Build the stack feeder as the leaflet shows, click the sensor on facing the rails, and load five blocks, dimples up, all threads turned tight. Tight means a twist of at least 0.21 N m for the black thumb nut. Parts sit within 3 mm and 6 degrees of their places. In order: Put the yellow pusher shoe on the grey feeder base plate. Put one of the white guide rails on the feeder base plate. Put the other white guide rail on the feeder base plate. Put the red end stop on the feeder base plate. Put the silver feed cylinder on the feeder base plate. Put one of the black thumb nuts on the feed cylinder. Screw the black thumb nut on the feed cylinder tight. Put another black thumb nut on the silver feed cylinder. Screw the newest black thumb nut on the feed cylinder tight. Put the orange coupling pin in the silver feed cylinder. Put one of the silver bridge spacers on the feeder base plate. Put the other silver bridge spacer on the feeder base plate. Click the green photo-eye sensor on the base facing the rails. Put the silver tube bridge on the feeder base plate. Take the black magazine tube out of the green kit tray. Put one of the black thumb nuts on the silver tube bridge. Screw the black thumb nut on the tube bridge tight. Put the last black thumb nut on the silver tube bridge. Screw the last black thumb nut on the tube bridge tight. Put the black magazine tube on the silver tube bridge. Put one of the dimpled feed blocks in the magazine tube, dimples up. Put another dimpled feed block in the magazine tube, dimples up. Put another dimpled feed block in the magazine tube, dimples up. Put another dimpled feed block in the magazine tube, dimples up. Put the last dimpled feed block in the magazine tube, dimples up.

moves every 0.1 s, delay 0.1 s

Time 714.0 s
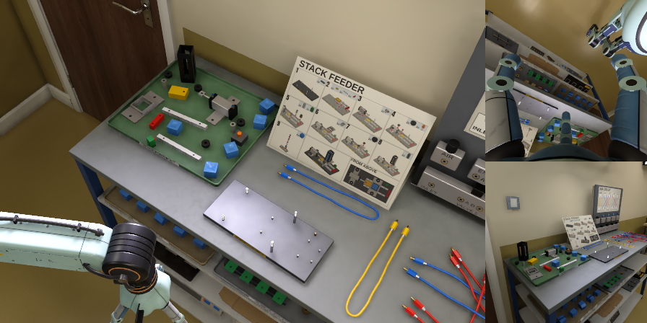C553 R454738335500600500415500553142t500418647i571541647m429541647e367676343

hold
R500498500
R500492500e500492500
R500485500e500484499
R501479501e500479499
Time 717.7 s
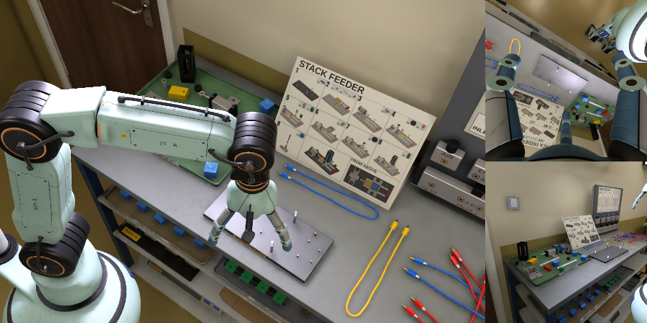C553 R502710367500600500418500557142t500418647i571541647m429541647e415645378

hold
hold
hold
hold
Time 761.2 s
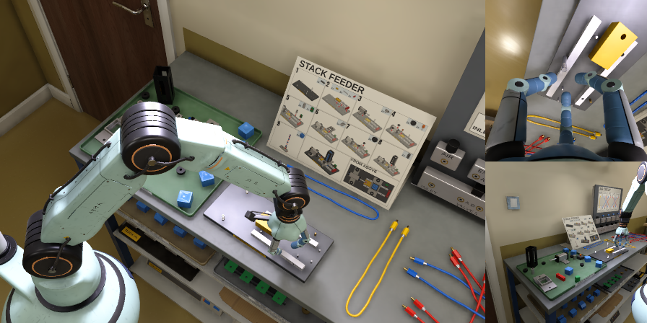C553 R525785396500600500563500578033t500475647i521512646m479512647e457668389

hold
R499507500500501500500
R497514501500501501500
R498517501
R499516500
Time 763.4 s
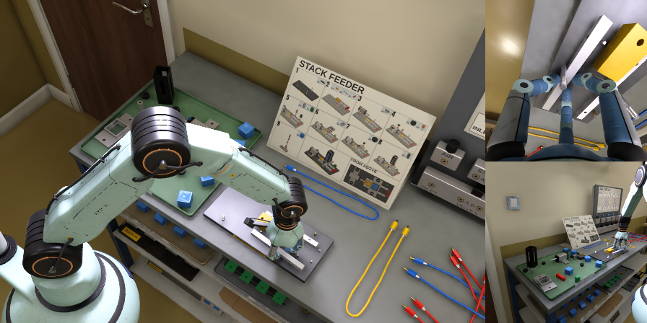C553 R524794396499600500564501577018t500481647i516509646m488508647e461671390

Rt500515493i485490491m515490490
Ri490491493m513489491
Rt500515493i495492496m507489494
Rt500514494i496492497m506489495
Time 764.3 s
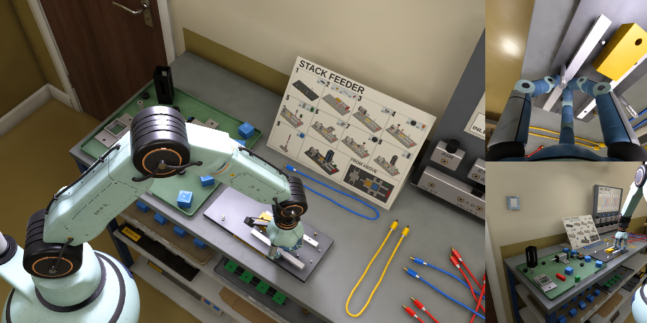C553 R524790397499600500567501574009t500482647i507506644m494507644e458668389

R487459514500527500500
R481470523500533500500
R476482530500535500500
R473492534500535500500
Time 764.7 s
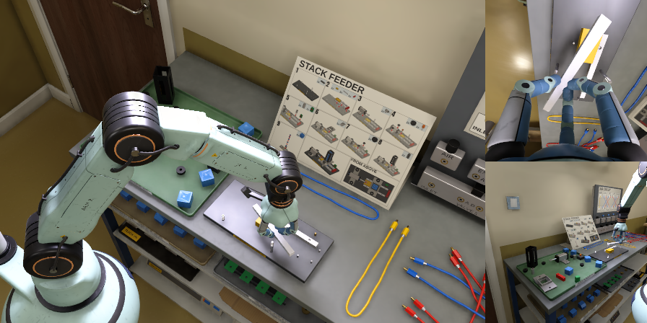C553 R518774404500600500592500540008t500482647i507507644m494507644e446660391

R472497536501535501500
R472502535501535501500
R472507535501536500500
R475516531501536500500
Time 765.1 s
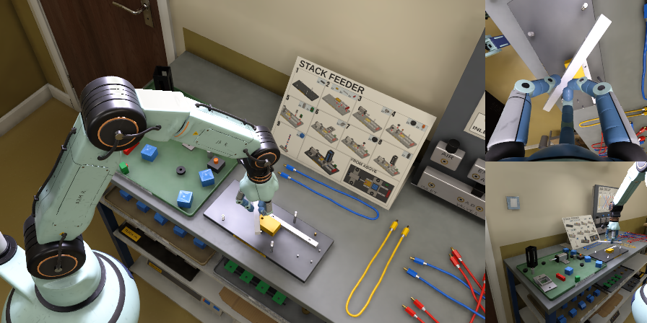C553 R505774420500600500599500488008t500482647i507507644m494507644e440657397

R481527524501535500500
R488533515501529501500
R494534507500520501500
R498524502500510500500
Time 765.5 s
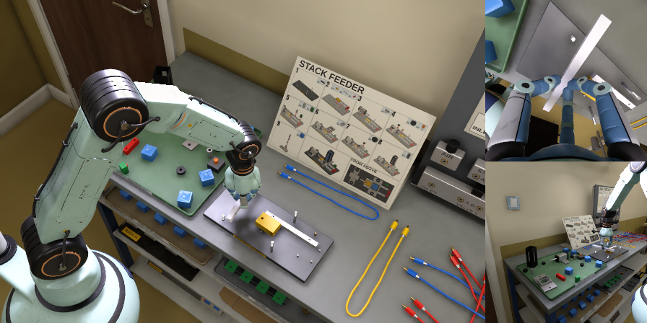C553 R498784429500600500585500447008t500482647i507507644m494507644e442660402

R499511501
R500502500501501500500
hold
hold
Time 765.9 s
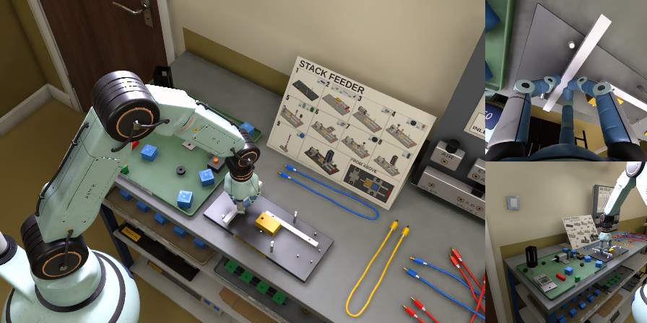C553 R497790429500600500579500439008t500482647i507507644m494507644e445663404

hold
R500500500501500501500
R501502499503501503500
R501504499504501503500
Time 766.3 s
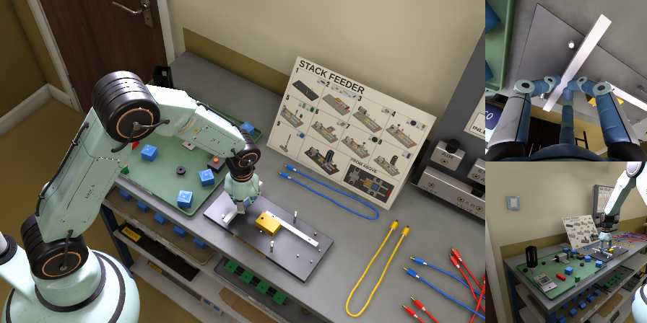C553 R498790429498600501579502439008t500482647i507507644m494507644e446663403

R501505500i492492494m509489493
R500506500
R500506500
R500505500
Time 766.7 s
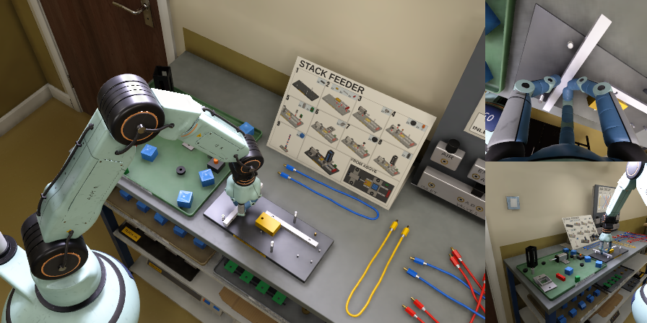C553 R498793429496600504579505438008t500482647i507507643m494507644e447664403

R500503500
hold
hold
R501501498504500506500
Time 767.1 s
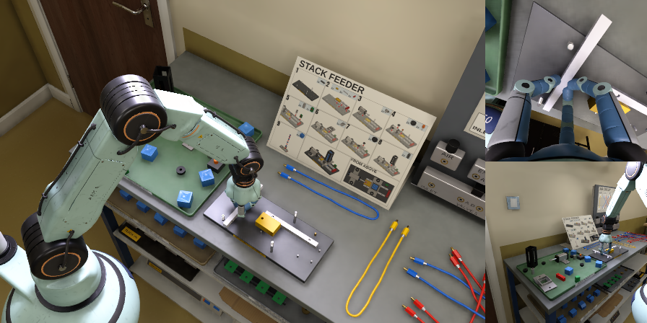C553 R498794429496600504579505438008t500482647i507507643m494507644e448665404

R503501497509500511500
R505501497511500513500
R504501497511500514500
R503501498510500513500
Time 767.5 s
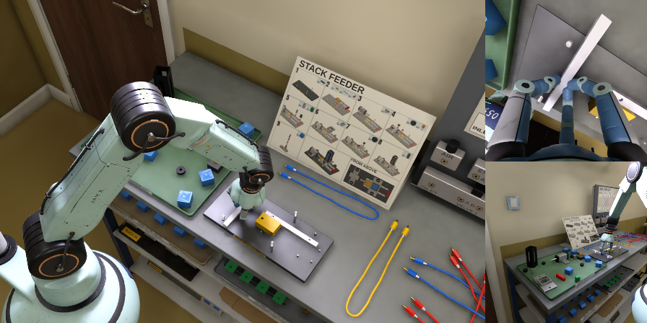C553 R498794428481597517576525440008t500482647i507507643m494507644e456670400

R503502498509500512500
R502501499506500507500
hold
R500501500
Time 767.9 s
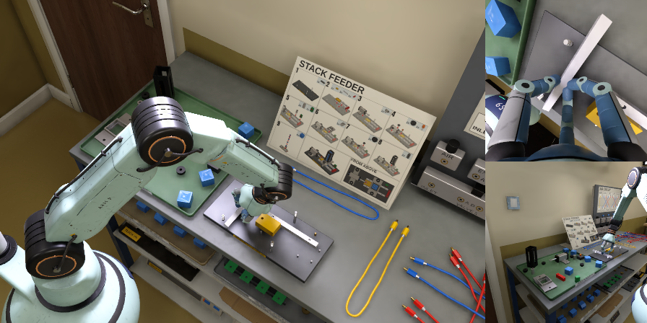C553 R499794428468591527571542444008t500482647i507507643m494507644e461674398

hold
Rt500501500i504502500m496502500
Rt500501500
Rt500501500
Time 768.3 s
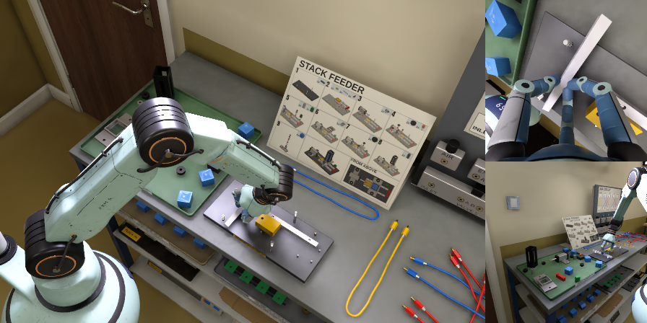C553 R499794428468591527571542444009t500481647i507507643m494507644e461674398

Ri504502500m496502500
hold
Ri504502499m496501499
R500500500t500501499i504502499m496501499
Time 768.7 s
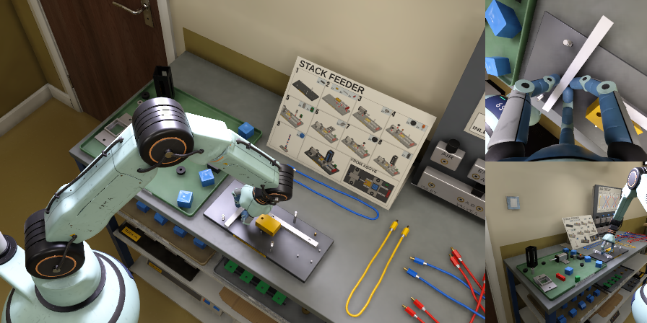C553 R499795428468591527571542444015t500481647i511509643m491509643e461674398

hold
Ri504502499m496502499
Ri504502499
Ri504502500m495503501
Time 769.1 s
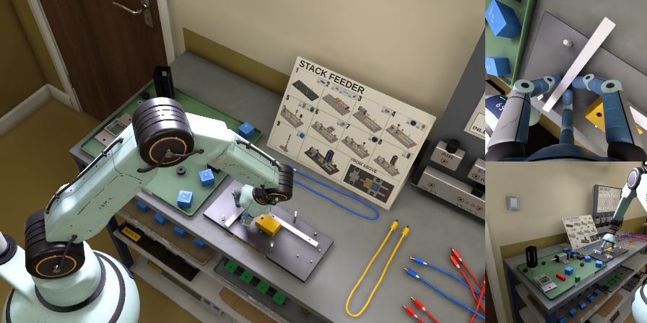C553 R499795428468591527571542444019t500482647i515511641m488510642e461674398

Ri505503501m494503502
Ri505503501m494504502
Ri505503501m494504502
Ri505503501m494505502
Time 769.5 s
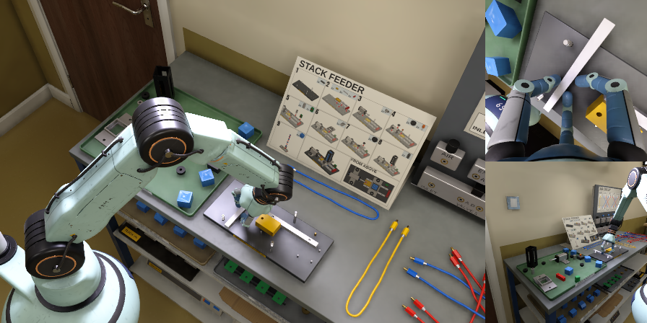C553 R499794428468591527571542444027t500482646i520514641m483513642e461674398

R501500499i505504501m493506503
R503499497i505504501m493506503
R504499496500500501500i505504501m493507503
R505500497i505503500m494507502
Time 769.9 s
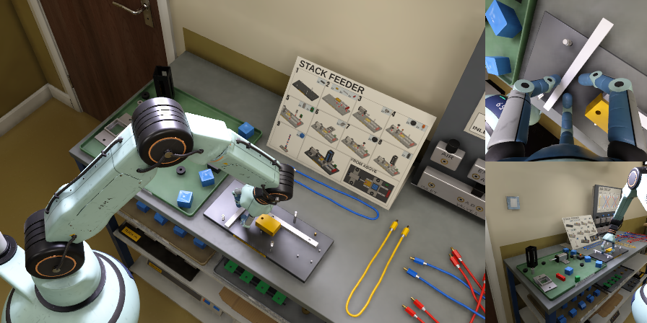C553 R500794428468591527571542444033t500482647i525517642m480515643e461674397

R505500497
R505500496i503501500m495507501
R505500496i501500500
R504499497i499499500m496505500
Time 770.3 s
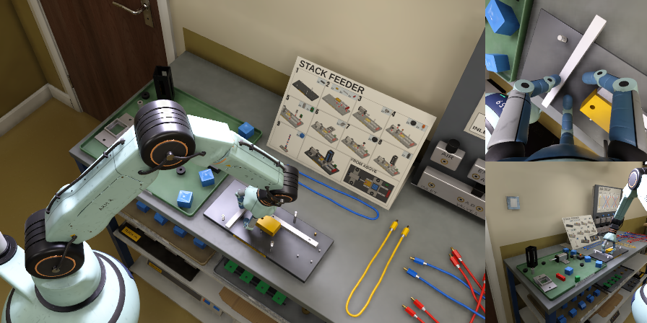C553 R502793426467591527571542444040t500482646i529520642m476518644e462674396

R502499498m496504500
Rm495503500
Rm495500500
R499497499499500499500t500495500i499496504m502493503
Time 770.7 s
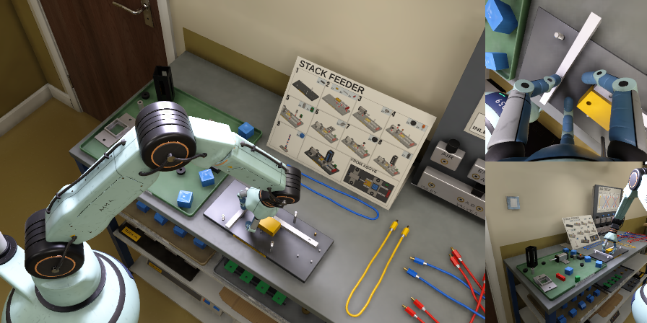C553 R503793425467591527571542444043t500482646i529519642m472522644e462675396

R494487497496500495500i496495504m505492503
R489481495492500490500i495495503
R484487492488501486500i492495501m508495500
R481495491486501484500t500503499i499499499m502499499
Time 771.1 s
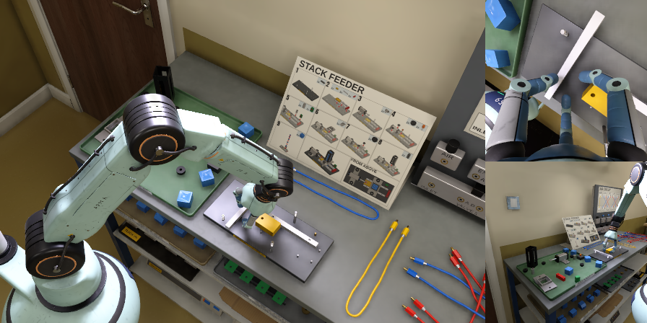C553 R500788423477596519575529440038t500477647i525515646m475515647e452665396

R481499491486501483500t500499500i501501500m499500500
R484499492488500486500t500502499i497498499m503498499
R492499496493500492500t500506498i490494497m510494497
R498500499t500512495i484490493m516491493
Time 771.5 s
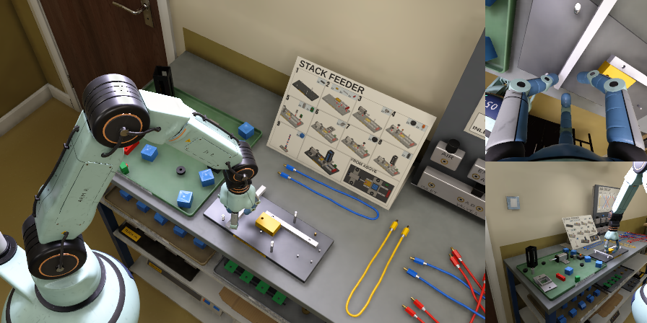C553 R493787419499600501578501437033t500478646i522513646m478513646e440658398

Rt500497501i502501501m499501501
Ri505503504m495503504
Rm492504504
hold
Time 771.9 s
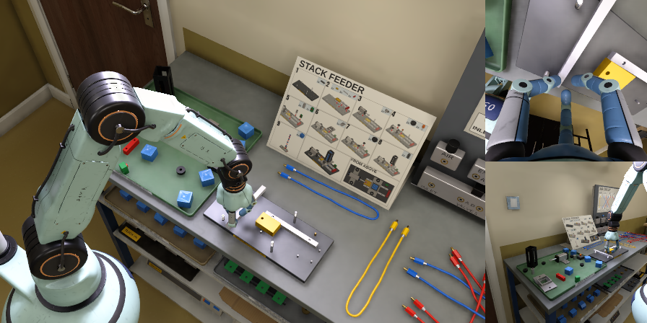C553 R493787419500600500577500437025t500480645i518510645m483510645e440658398

Rm499501500
hold
R500502500
R500509500
R501514501500500501500
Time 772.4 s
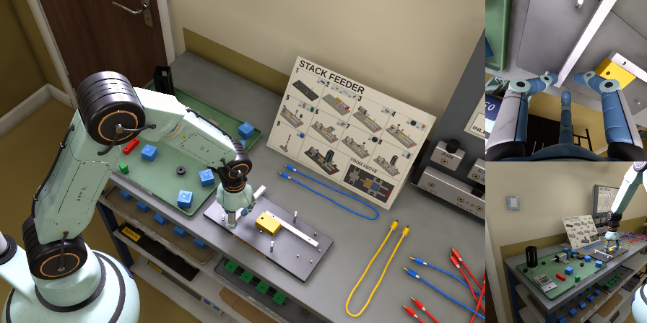C553 R493787419500600500577500437031t500477646i520512647m480512646e440658398

R501514501
R500511500
R499508500
R500506500
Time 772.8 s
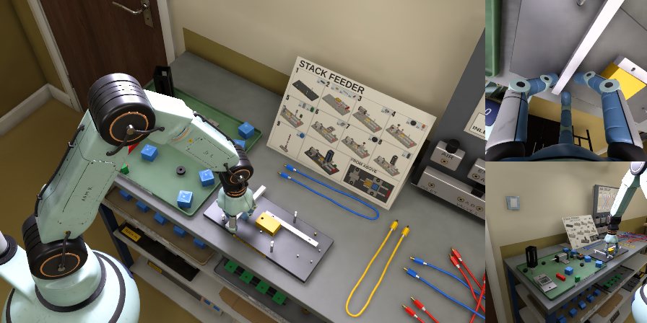C553 R493793419499600500577500437031t500477646i520512647m480512646e444661400

hold
hold
Rt500502500i498499500m501499500
Rt500505500i495498500m504498500
hold
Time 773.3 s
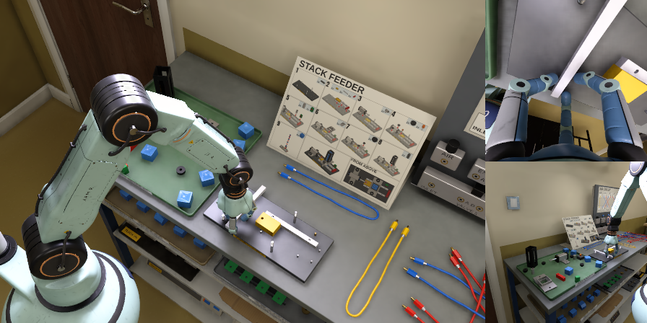C553 R493794419500600500577500437029t500478646i519511647m480511646e445662400

Rt500505500i495498500m504498500
Rt500505500i495497500m504497500
Rt500499500m504497500
Ri500499500m504497500
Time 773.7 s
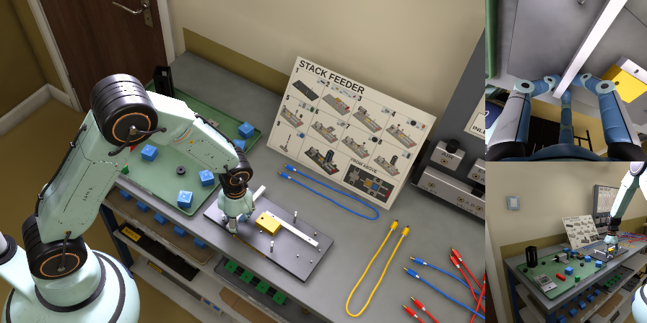C553 R493794419500600500577500437020t500482647i515509647m484510647e445662400

Rt500499499i501500499m505496499
Rm505497499
Rm505497500
Rm504497500
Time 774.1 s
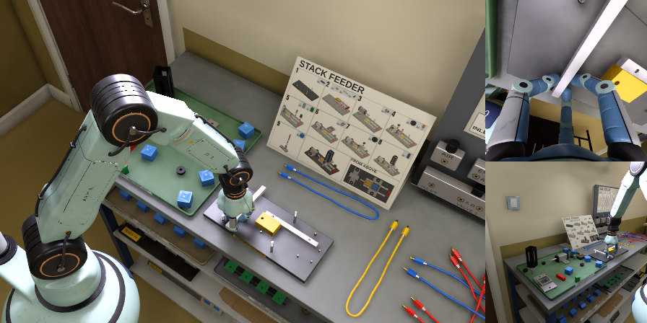C553 R493794419499600500577500437018t500480647i515509646m488507647e445662400

Rm505496500
Rt500501500m505496499
Ri499499500m502498499
Rt500508496i492495496m508494494
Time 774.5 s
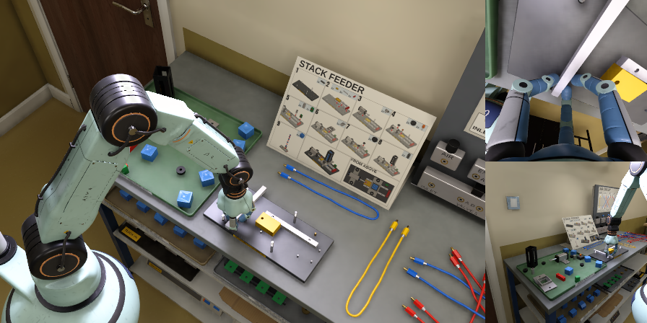C553 R493794419499600500577500437017t500479647i515509646m491506648e445662400

Rt500514494i485491492m514491490
Rt500517492i483490489m518488487
Ri489492493m513488490
hold
